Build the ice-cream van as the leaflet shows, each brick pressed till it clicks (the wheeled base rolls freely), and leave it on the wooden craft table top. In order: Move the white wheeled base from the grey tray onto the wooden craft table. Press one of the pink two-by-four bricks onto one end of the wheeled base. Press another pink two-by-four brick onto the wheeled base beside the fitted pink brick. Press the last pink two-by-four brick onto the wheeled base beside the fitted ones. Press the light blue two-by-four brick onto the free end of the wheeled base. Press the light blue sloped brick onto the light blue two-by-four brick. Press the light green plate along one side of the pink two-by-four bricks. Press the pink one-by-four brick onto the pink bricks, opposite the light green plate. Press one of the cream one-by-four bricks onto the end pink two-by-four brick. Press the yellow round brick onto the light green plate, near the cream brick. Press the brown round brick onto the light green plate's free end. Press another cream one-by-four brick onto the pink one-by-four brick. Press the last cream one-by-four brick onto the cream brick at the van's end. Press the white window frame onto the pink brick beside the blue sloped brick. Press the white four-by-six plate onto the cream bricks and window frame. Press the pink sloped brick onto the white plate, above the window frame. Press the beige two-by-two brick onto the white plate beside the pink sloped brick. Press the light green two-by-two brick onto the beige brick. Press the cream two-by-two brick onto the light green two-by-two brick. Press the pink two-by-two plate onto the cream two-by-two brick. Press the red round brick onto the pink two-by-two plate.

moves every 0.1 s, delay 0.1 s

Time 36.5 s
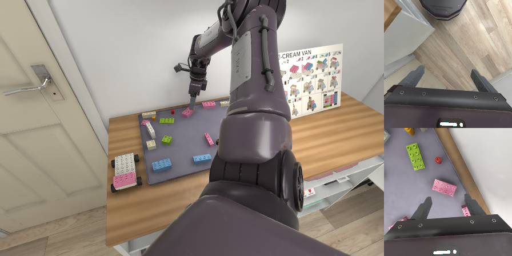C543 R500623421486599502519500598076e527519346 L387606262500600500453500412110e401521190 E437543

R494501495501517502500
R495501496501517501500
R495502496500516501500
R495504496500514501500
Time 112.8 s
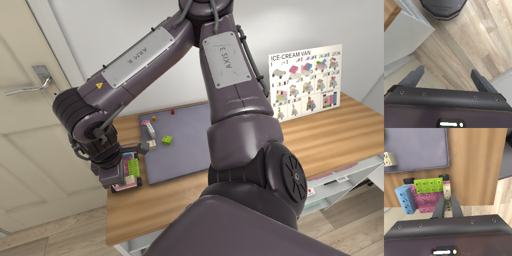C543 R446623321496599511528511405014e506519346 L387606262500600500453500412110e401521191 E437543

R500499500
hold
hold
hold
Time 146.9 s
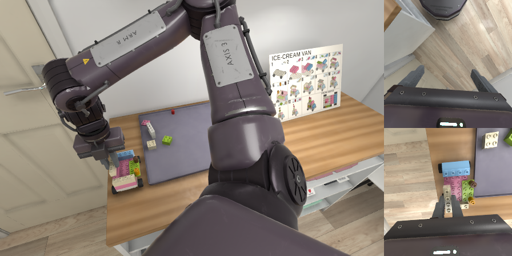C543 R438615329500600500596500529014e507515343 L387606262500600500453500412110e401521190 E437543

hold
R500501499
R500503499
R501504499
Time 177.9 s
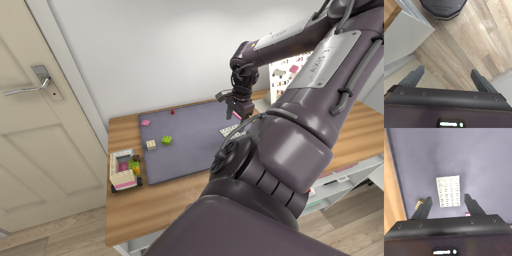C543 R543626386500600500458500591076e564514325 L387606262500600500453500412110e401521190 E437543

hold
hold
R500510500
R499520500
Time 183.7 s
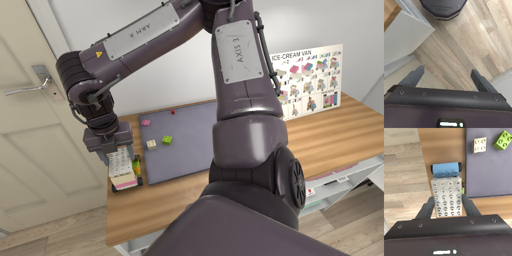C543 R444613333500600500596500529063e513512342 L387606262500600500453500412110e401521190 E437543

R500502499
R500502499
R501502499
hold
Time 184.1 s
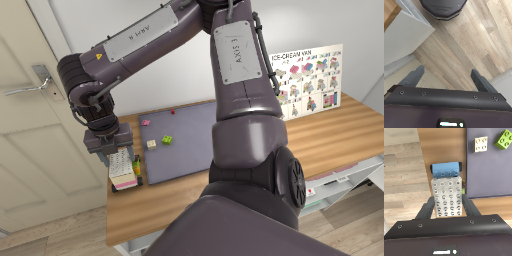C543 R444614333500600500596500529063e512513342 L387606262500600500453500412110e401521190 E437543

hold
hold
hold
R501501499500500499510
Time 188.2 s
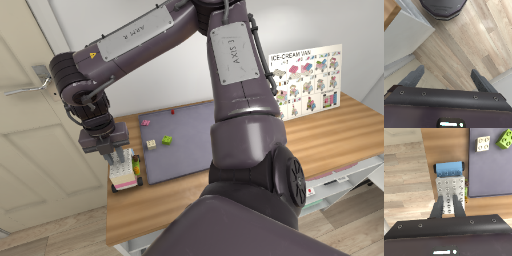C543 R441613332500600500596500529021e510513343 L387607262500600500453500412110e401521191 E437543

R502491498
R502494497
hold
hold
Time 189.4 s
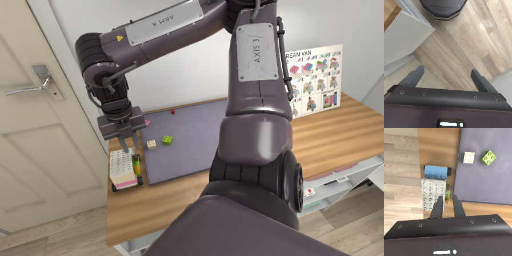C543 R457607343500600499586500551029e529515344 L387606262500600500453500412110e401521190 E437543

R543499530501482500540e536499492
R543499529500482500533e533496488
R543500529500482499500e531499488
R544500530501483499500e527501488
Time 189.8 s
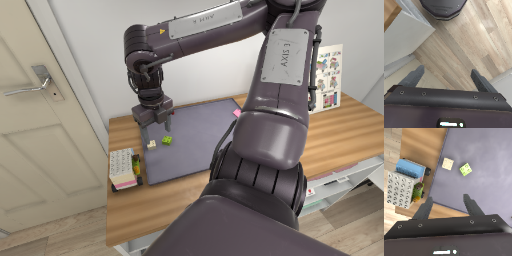C543 R473607354499600499571501570076e542515340 L387606262500600500453500412110e401521190 E437543

R544501531501483499500e524498487
R544501531501482500500e519495486
R544502530501482500500e514492485
R543502530501483499500e509493488
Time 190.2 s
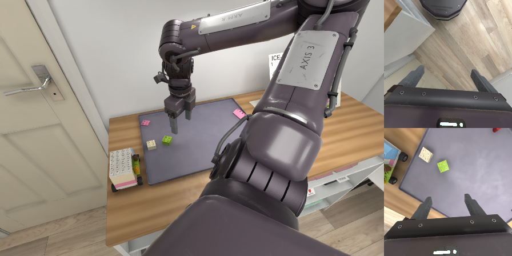C543 R492608368499600499549501587076e554515334 L387606262500600500453500412110e401521190 E437543

R543503529501483499500e507497493
R543504529500482500500e505497494
R542504530500482500500e500496497
R542505530501482499500
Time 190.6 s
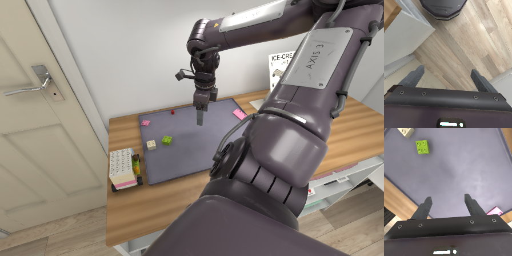C543 R511610382500600499525501597076e558512329 L387606262500600500453500412110e401521190 E437543

R542506529501482500500
R542506529501483500500
R543507529501483500500
R542509529500482500500
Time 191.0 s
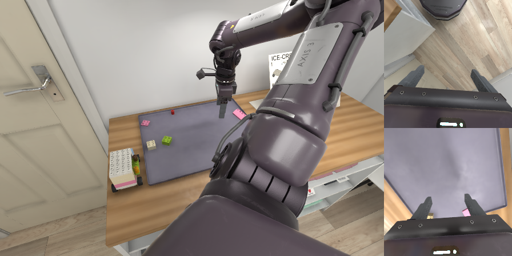C543 R530613395500600500498500600076e556511329 L387606262500600500453500412110e401521190 E437543

R541511529500482500500
R540513528501483499500
R538515526501483499500
R533517522501483500500e487517518
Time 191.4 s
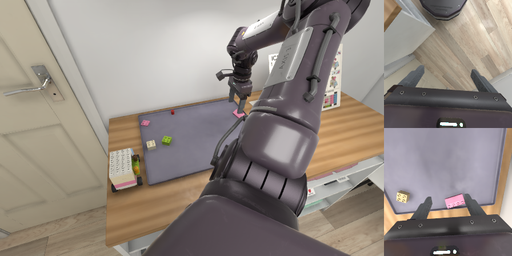C543 R548619408500600500471500596076e552515335 L387606262500600500453500412110e401521190 E437543

R523518515501485500500e487514515
R513516507500488500500e490511511
R505509502500494500500
R501501499501498500500
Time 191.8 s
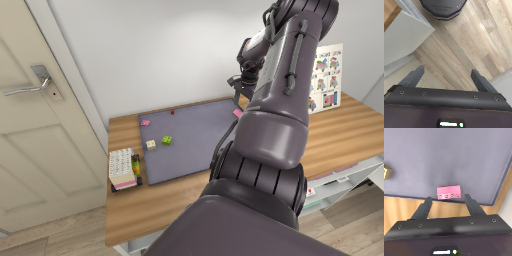C543 R557626414500600499452501588076e547521341 L387606262500600500453500412110e401521190 E437543

hold
hold
R500504500
R499510501
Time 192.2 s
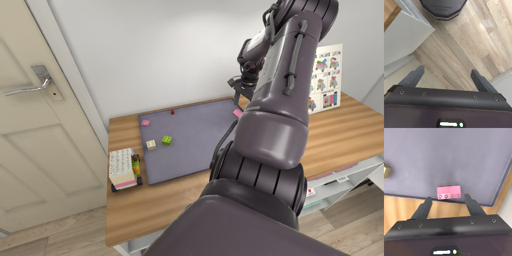C543 R557627415500600500451500587076e547522342 L387606262500600500453500412110e401521190 E437543

R500516500e495510507
R500518499
R500514498
R500508499
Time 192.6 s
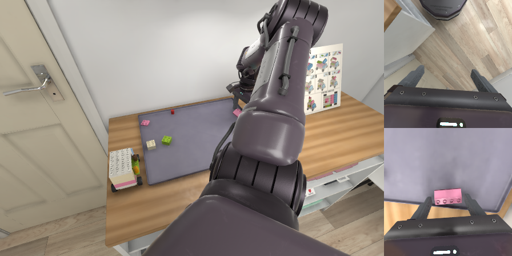C543 R557634415500600500451500587076e546524344 L387606262500600500453500412110e401521190 E437543

R500503499
R500501498
hold
hold
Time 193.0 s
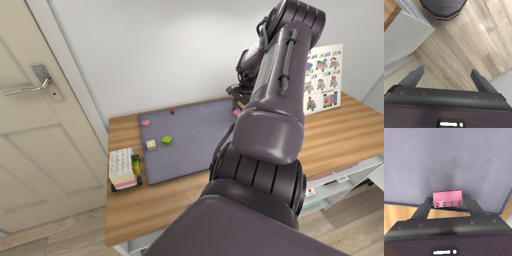C543 R557636415500600500451500587076e546526344 L387606262500600500453500412110e401521190 E437543

R501499499500500500460
R501499499500500500460
R500499498500500500460
R500499498
R500499499500500500460
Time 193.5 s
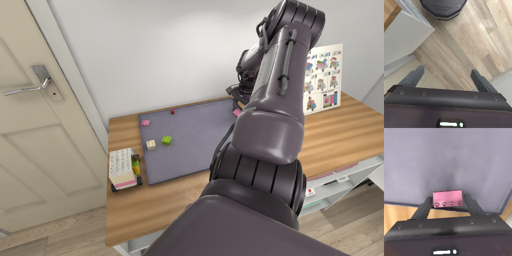C543 R557636415500600500451500587069e546526344 L387606262500600500453500412110e401521190 E437543

R501499499500500500490
R501497498500501500490
R499489497500504500490
R495480494500508500500
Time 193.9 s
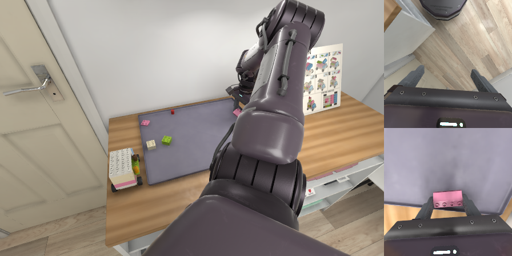C543 R557636415500600500452500588063e546526344 L387606262500600500453500412110e401521190 E437543

R485473487500513500500
R474470480500516500500
R466472476500517500500
R462477472500517500500
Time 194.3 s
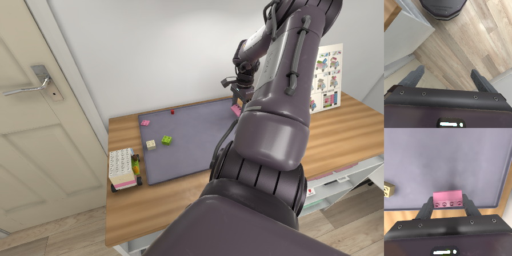C543 R550625410500600500469500595063e547517339 L387606262500600500453500412110e401521190 E437543

R461481470500517500500
R460484470500517500500
R459486470500518501500
R458488470500518501500
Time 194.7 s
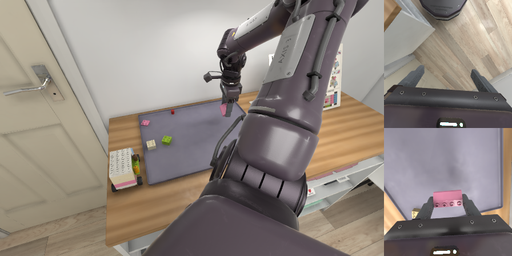C543 R533617398501600500495500600063e549508331 L387606262500600500453500412110e401521190 E437543

R458489469499517500500
R458490469499517500500
R458492469500518500500
R458493469500518500500
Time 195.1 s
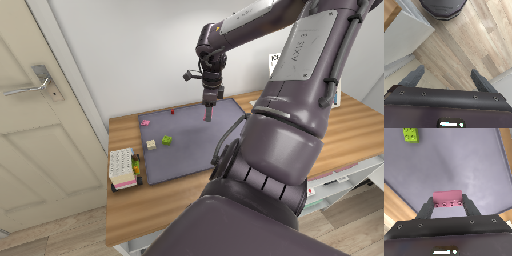C543 R513612385501600500522500598063e550506328 L387606262500600500453500412110e401521190 E437543

R458493469500517501500
R458493469500517501500
R458494469500518500500
R457495469499518500500
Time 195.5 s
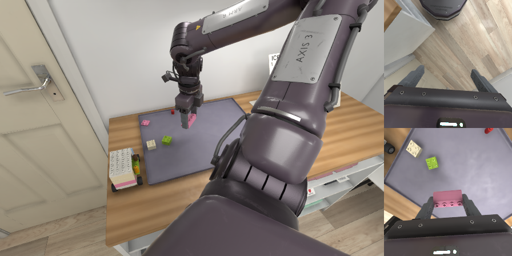C543 R494609372500600500547499588063e550507330 L387606262500600500453500412110e401521190 E437543

R457496469499517501500
R458497468500517501500
R458497468500518500500
R457497468500518500500
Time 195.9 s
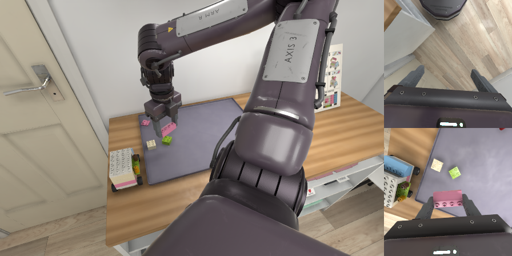C543 R475608359500600500569500572063e542510336 L387606262500600500453500412110e401521190 E437543

R456497469500518501500
R457499469500518501500
R460501470500517501500
R464502473500517501500e463505505
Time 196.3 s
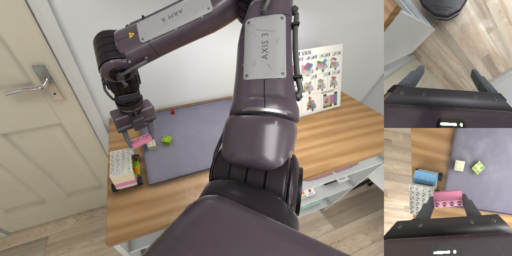C543 R456607346501600500586499550063e525508339 L387606262500600500453500412110e401521190 E437543

R473503480500515501500e472509506
R483504487499511501500e480509505
R492502493500506501500e489506503
hold
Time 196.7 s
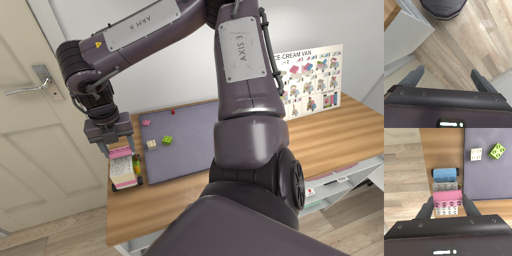C543 R443609337500600500595500530063e514511341 L387606262500600500453500412110e402521190 E437543

hold
hold
R498500506
R497501511
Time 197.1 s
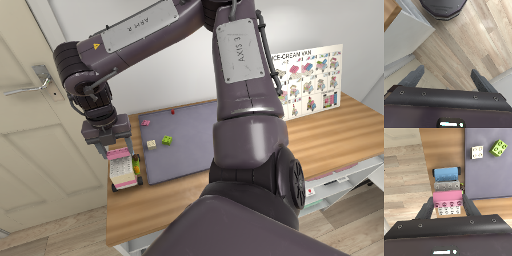C543 R443609337500600500596500529063e513511342 L387606262500600500453500412110e401521190 E437543

R498502507
R500503502
R501502499
R501502498
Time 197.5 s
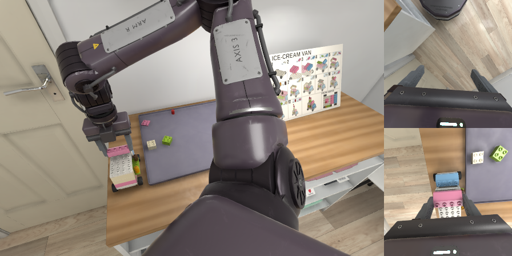C543 R441611340500600500596500529063e512512342 L387606262500600500453500412110e401521190 E437543

R501502498
R501502499
R501502499
R501502499
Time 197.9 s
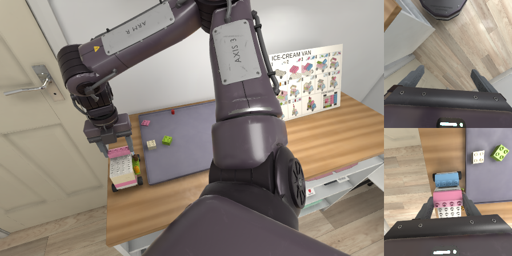C543 R442612340500600500596500529063e512512342 L387606262500600500453500412110e401521190 E437543

R501504499
R501508498
R502512498
R502514498
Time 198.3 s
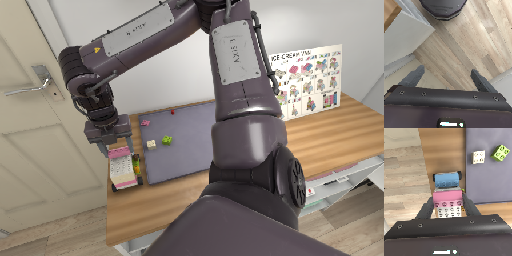C543 R441613340499600501596500529063e511513343 L387606262500600500453500412110e401521191 E437543

R502512499
R502511500
R501506501
R501502500
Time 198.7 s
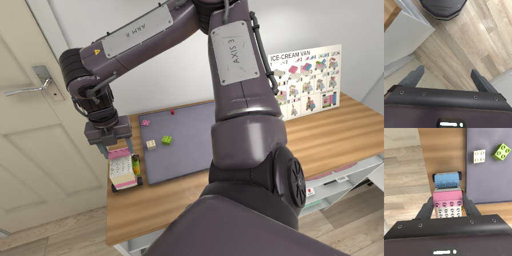C543 R441613340499600500596501529063e510513343 L387606263500600500453500412110e401521191 E437543

R501500499
hold
hold
hold
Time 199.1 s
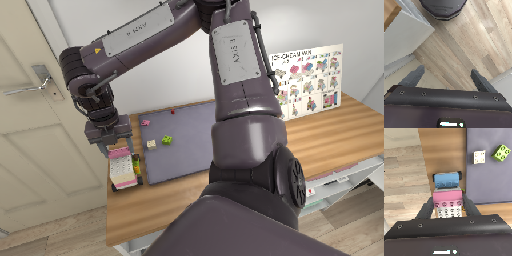C543 R441613340499600500596501529063e511513342 L387606262500600500453500412110e401521190 E437543

hold
hold
R501500499500500499510
hold
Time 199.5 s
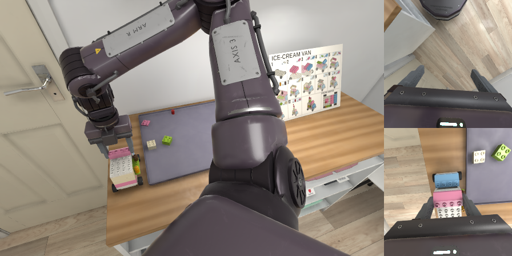C543 R442613340499600500596501529063e511513342 L387606262500600500453500412110e401521190 E437543

R501500499
hold
R500498499
R501489499
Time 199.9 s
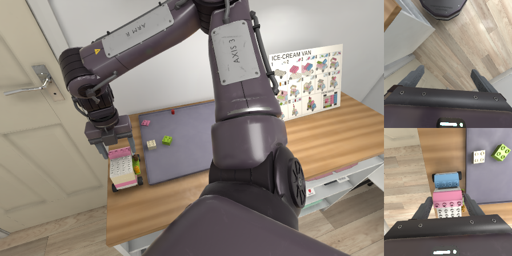C543 R442613340500600500596500529073e511513342 L387606262500600500453500412110e401521190 E437543

R503478500500500500471
R513471507500502500500
R527471516500504500500
R538478523500505500500
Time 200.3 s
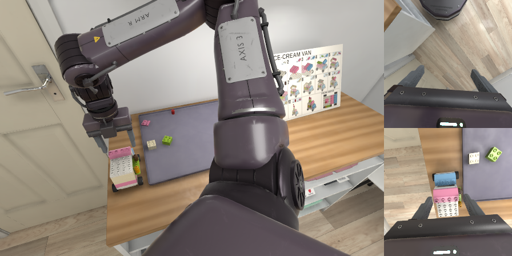C543 R444605342500600500596500528073e516510341 L387606262500600500453500412110e402521190 E437543

R545486526500505500500e540501497
R549492525500505500500e539495489
R549495523501505499500e537493485
R550497522501505499500e535496485
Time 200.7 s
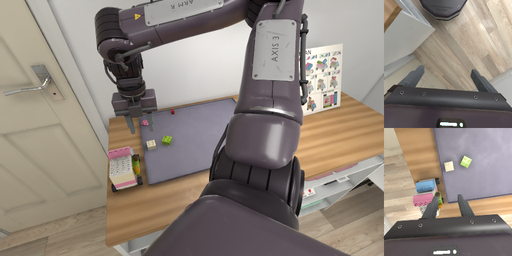C543 R463598352499600499598501520044e535510339 L387606262500600500453500412110e401521190 E437543

R552499520501506499500e535500485
R553501518500506499500e532499482
R553502517500505500500e529498479
R553503516501505500500
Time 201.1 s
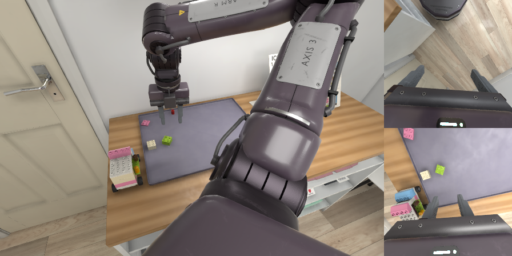C543 R485598361500600499599500512044e552510331 L387606262500600500453500412110e401521190 E437543

R554505514501505499500
R554506511501505499500
R554507509501505499500
R554509508500505499500e520507483
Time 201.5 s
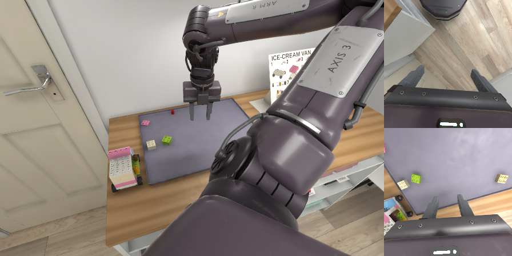C543 R508601368499600500600501504044e564510320 L387606262500600500453500412110e401521190 E437543

R554510506500506499500e519509485
R554513504500506499500e516505484
R553515502500505500500e517510485
R551518500501505500500e516512487
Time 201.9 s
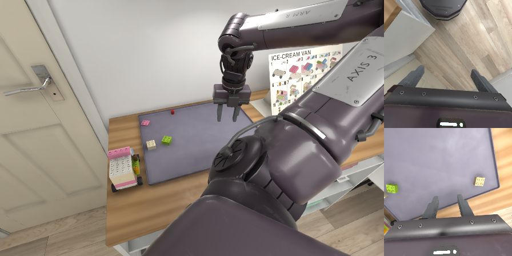C543 R533606371500600499600500496044e573512311 L387606262500600500453500412110e401521190 E437543

R548522499501505499500e511508490
R543527498500505499500e507507495
R535531497500505500500
R522528498500504500500
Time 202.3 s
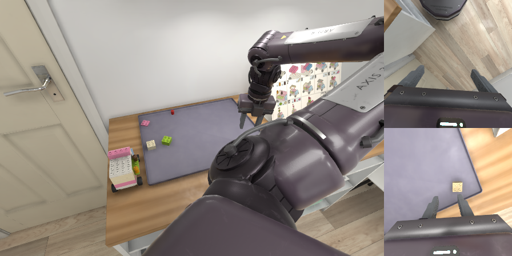C543 R554617371500600499599500488044e578517306 L387606262500600500453500412110e401521191 E437543

R510522498501503499500
R504511498501502499500
R501502498500501500500
hold
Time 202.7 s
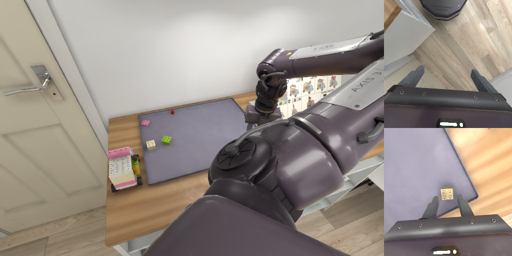C543 R560626370500600500599500483044e580520307 L386606262500600500453500412110e401521190 E437543

hold
R499504500
R498509500
R499514500
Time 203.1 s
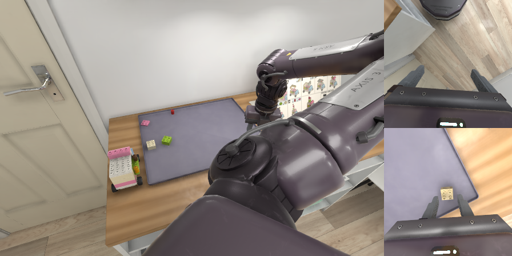C543 R560627370500600499599500483044e580520308 L387606262500600500453500412110e401521191 E437543

R500517500
R500513499
R500507499
R501503498
